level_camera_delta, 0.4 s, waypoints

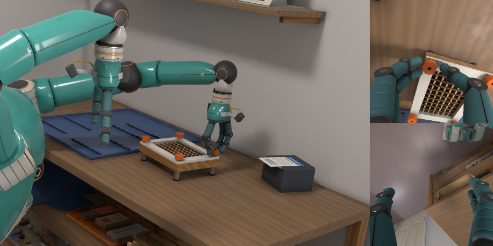R -133 368 1245, 0 100 0, -20 0 98, 126, tips 0 -75 146, 12 74 147, -12 74 147. L 152 552 1772, -1 100 0, -65 0 -76, 29, tips 0 23 145, 12 -23 146, -12 -23 146. Base. Camera 637, 3 26 96, 99 -11 0

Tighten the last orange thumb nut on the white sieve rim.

R500500500 L502500500501400500501t500500500i500499500m500500500 B500500500
